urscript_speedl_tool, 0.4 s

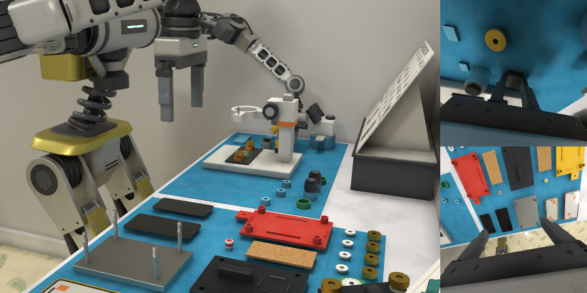R -63 174 796, 0 100 0, -36 0 -93, 110. L 218 451 1439, -14 94 -32, 92 0 -40, 29. Base. Camera 1211, 0 30 96, 100 -1 0

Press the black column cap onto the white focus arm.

speedl(in_tool([0.000, 0.000, 0.000, 0.00, 0.00, 0.00]), a=5) # right
rq_move(0) # right
speedl(in_tool([-0.015, 0.000, -0.041, 0.00, 0.00, 0.00]), a=5) # left
rq_move(207) # left
set_base([0.000, 0.000, 0.000])
